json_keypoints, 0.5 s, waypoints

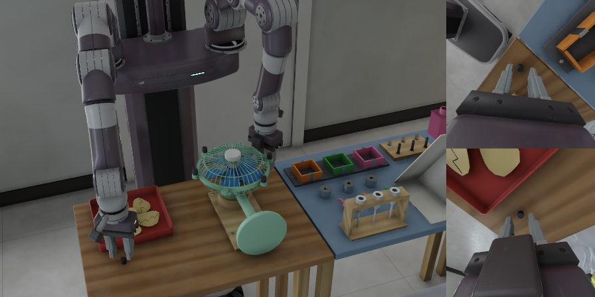R 537 -250 780, 0 0 -100, 46 89 0, 34. L 301 228 781, -1 0 -100, 86 51 -1, 34. Base. Camera 1607 -294 1792, -79 24 -56, 30 95 -3
{"right": {"points": [537.3, -250.1, 899.9, 524.5, -274.3, 780.0, 549.5, -226.6, 779.8]}, "left": {"points": [302.5, 227.8, 900.8, 324.3, 241.4, 780.5, 277.8, 214.1, 781.1]}, "base": [0.0, 0.0, 0.000]}

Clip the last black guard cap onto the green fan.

{"right": {"points": [537.0, -249.6, 876.0, 524.1, -273.8, 756.1, 549.1, -226.1, 755.9]}, "left": {"points": [302.5, 227.2, 877.0, 324.3, 240.8, 756.7, 277.8, 213.5, 757.3]}, "base": [-0.1, 0.1, 0.000]}
